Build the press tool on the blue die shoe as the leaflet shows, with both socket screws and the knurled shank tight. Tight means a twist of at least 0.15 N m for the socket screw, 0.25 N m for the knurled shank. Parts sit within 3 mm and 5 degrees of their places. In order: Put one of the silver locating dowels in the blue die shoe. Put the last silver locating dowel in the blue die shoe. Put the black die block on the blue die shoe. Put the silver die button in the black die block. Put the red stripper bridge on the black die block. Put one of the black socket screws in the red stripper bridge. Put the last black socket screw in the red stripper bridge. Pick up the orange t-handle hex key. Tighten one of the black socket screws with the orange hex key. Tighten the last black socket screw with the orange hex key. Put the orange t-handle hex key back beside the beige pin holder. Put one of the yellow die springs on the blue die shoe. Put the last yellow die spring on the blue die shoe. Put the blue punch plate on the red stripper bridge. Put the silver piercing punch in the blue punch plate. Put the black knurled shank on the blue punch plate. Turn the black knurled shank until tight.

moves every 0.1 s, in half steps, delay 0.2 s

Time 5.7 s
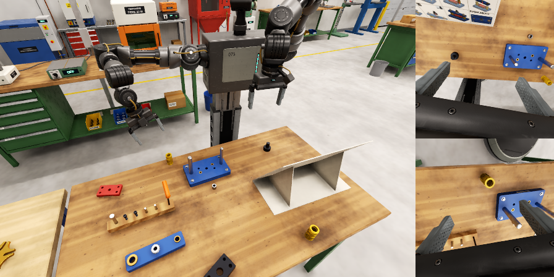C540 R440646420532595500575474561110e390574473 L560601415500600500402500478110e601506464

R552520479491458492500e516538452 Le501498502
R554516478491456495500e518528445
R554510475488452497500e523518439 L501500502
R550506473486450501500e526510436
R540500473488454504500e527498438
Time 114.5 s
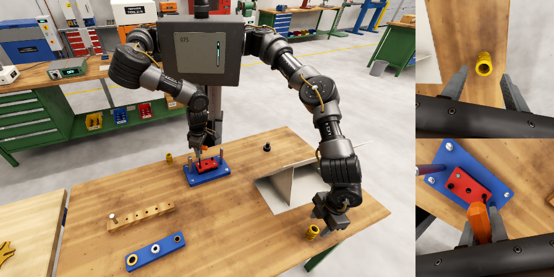C540 R493659405500600500492500400017e446552392 L601674329499600500512500401055e592575386

R500500500500380500500e500502500
R500500500500380500500e497506500
R498500501500392500500
R498500501500408500500
R500504500500442500500
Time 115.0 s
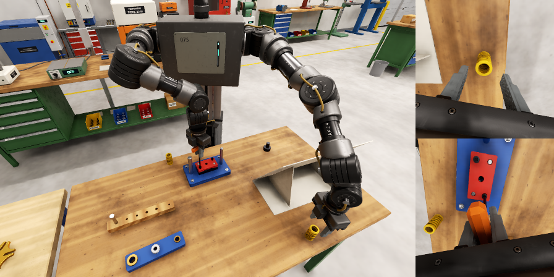C540 R493659404500600500581500441017e446553392 L601674329499600500512500401055e592575385

R500510500500476500500
R501514502
R500514500500504500500e493526498
R500510500500530500500e485536497
R497504500500562500500e478534497
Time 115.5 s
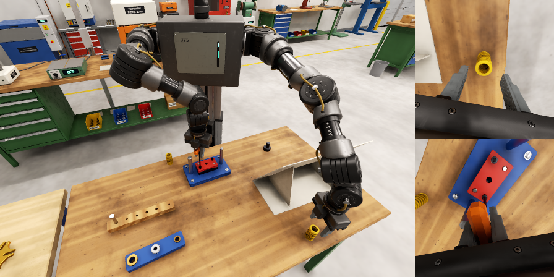C540 R493661405500600500593500463017e446554392 L601674329499600500512500401055e592575386

R497504500500594500500
R499504498500612500500
R500504500500620500500
R500504500500622500500
R500504500500624500500e490518500
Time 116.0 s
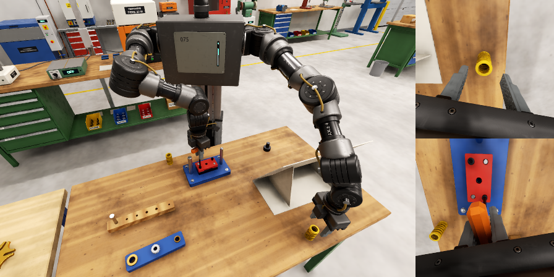C540 R493661405500600500541500409017e442562392 L601674329499600500512500401055e592575386

R499504498499624498500
R500504500499624498500e490516500
R500504500500622500500
R500504500500622500500e498510501
R499504498500622500500e501506502
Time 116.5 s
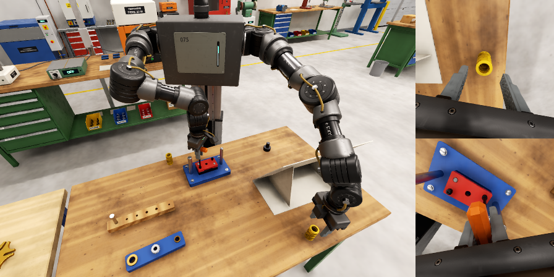C540 R493661405500600500441500419017e440566392 L601674329499600500512500401055e592575386

R499504498500624500500
R499504498498622501500e500504500
R499504498498622501500e502496499
R499504498498622501500
R499504498498624501500e503500500
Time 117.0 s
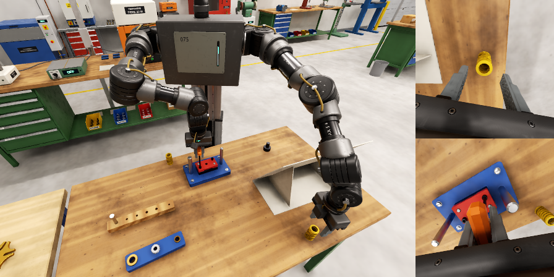C540 R493661405500600501400500510017e440567392 L601674329499600500512500401055e592575386

R499504498500624500500e503498500
R499504498500624500500e500500500
R499504498498624501500e503500500
R499504498498624501500e500502500
R497504500498620501500
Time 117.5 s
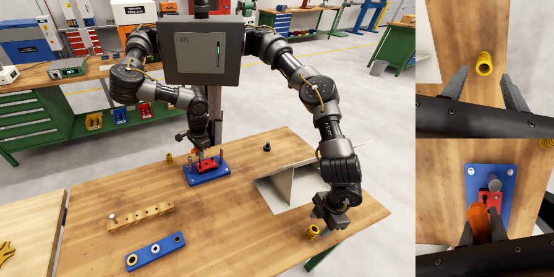C540 R493661405500600500459500591017e440567392 L601674329499600500512500401055e592575386

R497504500500606500500e503500500
R497504500500592500500
R497504500500576500500e503500500
R497504500498564501500
R499504498500540500500
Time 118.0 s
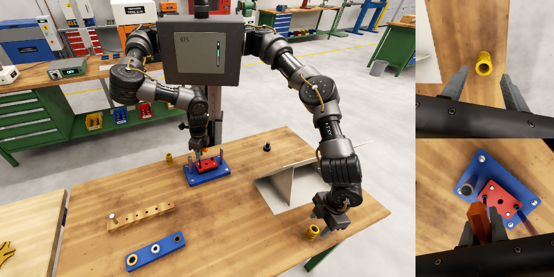C540 R493661405500600500542500591017e440567392 L601674329499600500512500401055e592575386

R499502498500520500500
hold
hold
R497502500500496500500
R497502500500490500500
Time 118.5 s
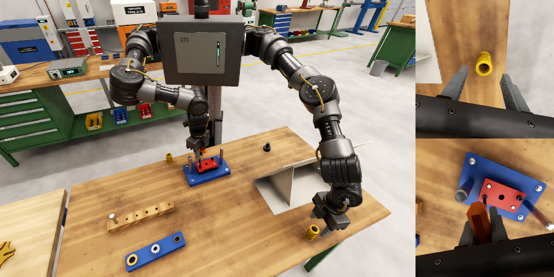C540 R493661405500600500557500582017e439568392 L601674329499600500512500401055e592575385

R497498500
R498492501
R500480500
R500468500498496501500e510458497
R501468502498484501500e513448497
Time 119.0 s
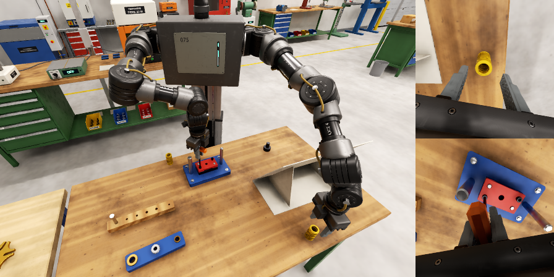C540 R493660404501600500553499585017e439566392 L601674329499600500512500401055e592575385

R504476505501466502500e514456499
R506484508501438502500e517468502
R509488508500414500500e516480500
R509492508500396500500e514486499
R510496510500390500500e516486500
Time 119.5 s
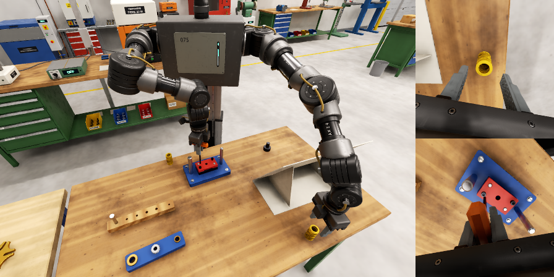C540 R494654406500600500516500599017e443557392 L601674329499600500512500401055e592575386

R510496513500386500500e520482502
R511496511500386500500e520480502
R511496511500384500500e524476504
R513496510500384500500e524474504
R511496511500384500500e521474504
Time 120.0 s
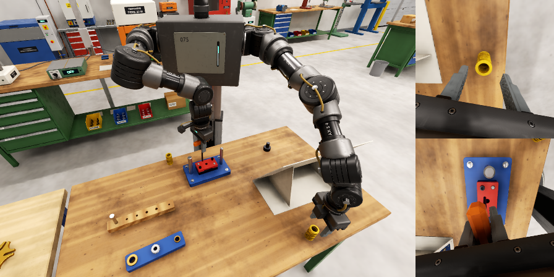C540 R497653408500600500427500569017e448552392 L601674329499600500512500401055e592575385

R511496511500384500500e522480505
R511496511500384500500e515490503
R511496511500386500500e508504501
R511496511500386500500e504506499
R510498510500386500500
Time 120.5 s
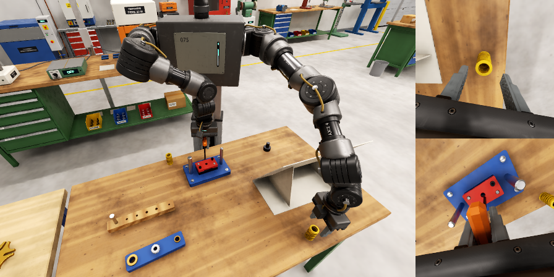C540 R500652411500600500403500476017e453549394 L601674329499600500512500401055e592575386

R510496510500384500500e508502501
R511496511500384500500e508502501
R511496511500384500500e512500503
R511498511500386500500e508504501
R511498511500386500500e512502503
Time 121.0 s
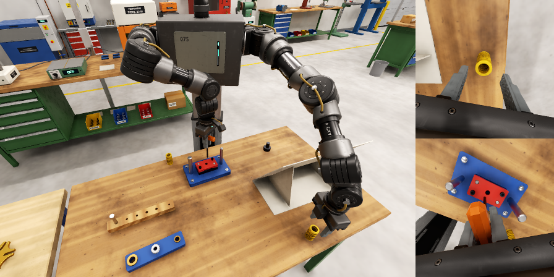C540 R503652413500600500468500405017e455549394 L601674329499600500512500401055e592575386

R511496511500384500500e510508503
R510496510500384500500e510506503
R511498511500384500500e512498503
R511498511500386500500e508506501
R511502511500386500500e508508501
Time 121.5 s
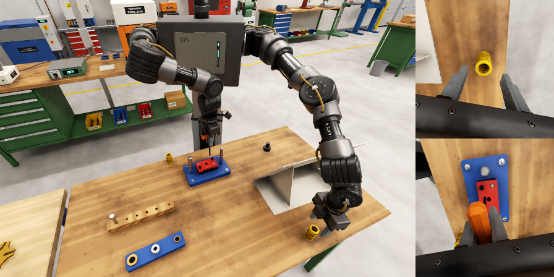C540 R506651416500600500562500421017e458550395 L601674329499600500512500401055e592575386

R510512510500400500500e514518504
R508522507500416500500e508528501
R504530505500446500500e504540499
R501530502500474500500e503536500
R500520500e506518501
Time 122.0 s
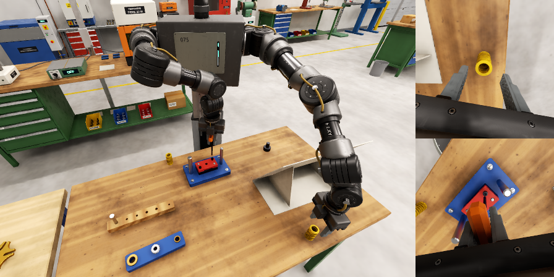C540 R508655418500600500599500488017e460556395 L601674329499600500512500401055e592575386

R500506500e503506500
hold
R500498500500500500500
hold
hold
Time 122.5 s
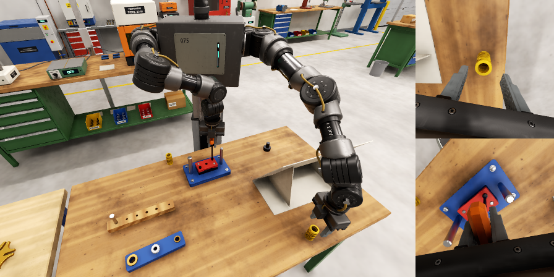C540 R508658418500600500600500492017e460558395 L601674329499600500512500401055e592575385

R500506500
R501512502
R501516502
R500514503
R498510501
hold
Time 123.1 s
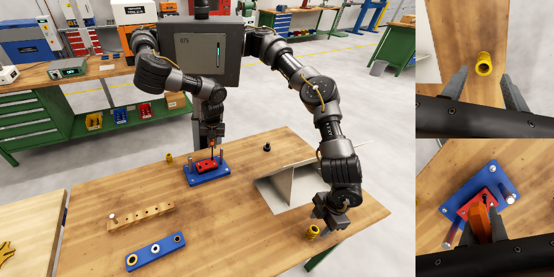C540 R508660418500600500600500492017e461560396 L601674329499600500512500401055e592575386

hold
R500502500500522500500
R500502500500548500500
R500502500500582500500
R498502501500604500500
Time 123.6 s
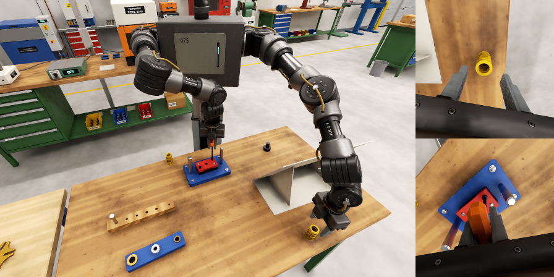C540 R508660418500600500598500483017e461562396 L601674329499600500512500401055e592575386

R500502500500618500500
R500502500500620500500
R500502500499620498500
R500502500499622498500e494504499
R500502500500620497500
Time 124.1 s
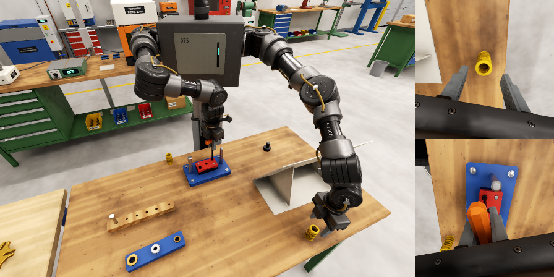C540 R508661418499600500547500411017e458568395 L601674329499600500512500401055e592575386

R500502500500620500500e497500500
R500502500500620500500e503496500
R500502500500620500500
R500502500500620500500e497504500
R500502500500620500500e503496500
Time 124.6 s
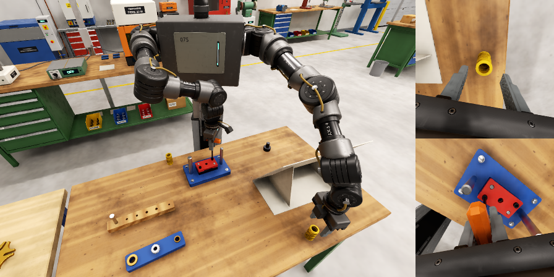C540 R508661418500600500448500415017e458568395 L601674329499600500512500401055e592575386

R500502500500620500500
R500500500500620500500e500500500
R500500500500620500500e503496500
R500500500500618500500
R500500500498618501500e500502500
